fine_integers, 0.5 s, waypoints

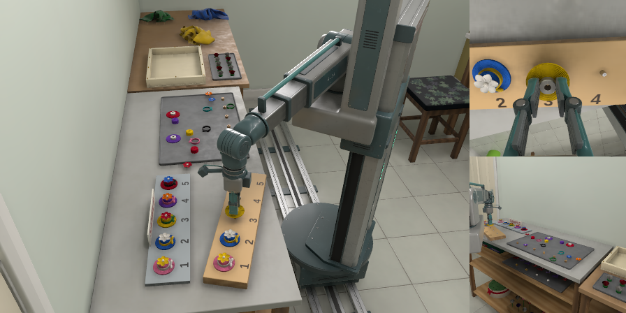R 170 613 77, 0 0 -100, 30 -95 0, 22. Base. Camera -261 1426 944, 38 -71 -59, -89 -46 0
16987,61315,7721,31035,4777,-17,2155,0,0,0

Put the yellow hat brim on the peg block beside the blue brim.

16856,61364,5148,31074,4793,-94,0,-25,50,3
